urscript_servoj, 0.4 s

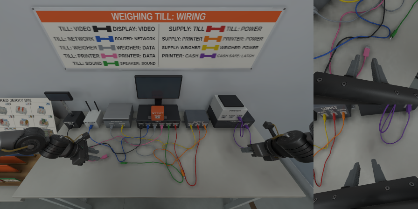R joints 98 82 -115 132 -54 -25 -58, 413 -428 149, 41 8 -91, 18 -98 -1, 30. L joints 82 66 -121 115 -27 -7 -115, 430 321 51, 23 -44 -87, -89 -45 0, 30. Torso joints 785. Base. Head 0 42. Camera 133 0 688, 74 0 -67, 0 -100 0
servoj([1.7110, 1.4243, -2.0144, 2.3000, -0.9495, -0.4348, -1.0145]) # right
rq_move(185) # right
servoj([1.4328, 1.1585, -2.1101, 2.0127, -0.4790, -0.1203, -2.0130]) # left
rq_move(186) # left
set_torso([0.785])
set_base([0.000, 0.000, 0.0000])
set_head([-0.0002, 0.7372])

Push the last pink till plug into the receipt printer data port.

servoj([1.7118, 1.4245, -2.0144, 2.3026, -0.9511, -0.4365, -1.0120]) # right
servoj([1.3681, 1.0761, -2.1034, 1.9501, -0.4311, -0.1301, -2.0294]) # left
set_base([0.000, 0.000, 0.0004])
